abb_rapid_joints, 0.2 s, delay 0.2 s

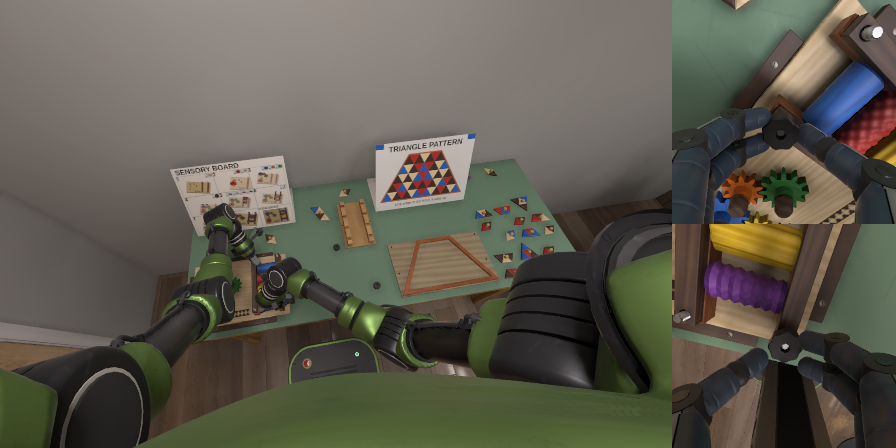R joints -49 6 75 38 -66 106, 327 153 96, 1 -1 -100, 37 -93 2, 23, tips 0 -21 144, 12 20 146, -12 18 145. L joints 7 24 48 18 -106 28, 518 243 79, 1 0 -100, -82 -57 -1, 19, tips 0 18 144, 12 -19 146, -12 -18 146. Torso joints 837. Base. Camera 97 -9 1025, 48 -8 -87, -16 -99 0
T_ROB_R: MoveAbsJ [-49.1,6.3,75.0,37.6,-65.8,106.3], vmax, fine, tool0;
T_ROB_R: g_MoveTo 22.9;
T_ROB_R: Set_thumb [0.0,-21.2,144.1];
T_ROB_R: Set_index [11.5,19.6,145.9];
T_ROB_R: Set_middle [-11.5,17.9,145.3];
T_ROB_L: MoveAbsJ [7.0,23.6,47.6,18.2,-106.3,27.6], vmax, fine, tool0;
T_ROB_L: g_MoveTo 18.8;
T_ROB_L: Set_thumb [0.0,17.9,143.6];
T_ROB_L: Set_index [11.5,-18.6,145.9];
T_ROB_L: Set_middle [-11.5,-17.6,145.5];
Set_torso [836.8];
Set_base [0.0,0.0,0.0];

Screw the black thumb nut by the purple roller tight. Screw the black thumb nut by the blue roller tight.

T_ROB_R: MoveAbsJ [-48.9,18.3,56.3,35.0,-93.9,60.3], vmax, fine, tool0;
T_ROB_R: g_MoveTo 24.4;
T_ROB_R: Set_thumb [0.0,-21.4,145.3];
T_ROB_R: Set_index [11.5,19.9,146.2];
T_ROB_R: Set_middle [-11.5,20.8,146.4];
T_ROB_L: MoveAbsJ [5.9,23.0,51.5,14.9,-111.5,23.0], vmax, fine, tool0;
T_ROB_L: g_MoveTo 19.1;
T_ROB_L: Set_thumb [0.0,19.0,143.5];
T_ROB_L: Set_index [11.5,-20.2,146.0];
T_ROB_L: Set_middle [-11.5,-19.0,145.6];
Set_base [0.0,0.1,0.0];
